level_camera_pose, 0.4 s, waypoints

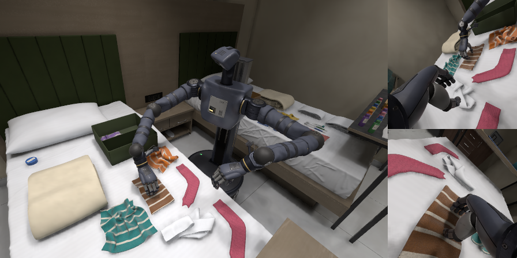R -166 826 637, 2 100 -2, 64 -3 -76, 51, tips 15 14 124, 21 80 125, 4 80 125, -12 81 122, -28 83 109. L 167 635 532, -17 99 -1, 98 17 4, 38, tips 15 -20 124, 21 -73 125, 4 -73 125, -13 -74 122, -27 -76 109. Base. Camera 1437, 4 56 83, 100 -7 0
R458707409502600498564497424051t500500500i500500500m500500500r500500500l500500500 L542659383483599499598517504038t500500500i500500500m500500500r500500500l500500500 B500500500

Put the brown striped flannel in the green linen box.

R458710409502600498564497424051l500501500
